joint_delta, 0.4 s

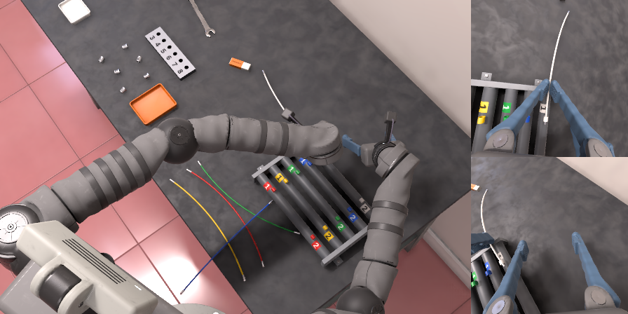R joints 54 23 -42 61 -136 71 -44, 767 -155 61, 46 46 -76, 67 -74 -5, 98. L joints 84 -12 -111 43 -141 97 106, 686 -10 58, 35 38 -85, 91 -34 23, 1. Camera 39 -349 1539, 30 28 -91, 58 -81 -6

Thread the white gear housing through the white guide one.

L497490500489500500499499
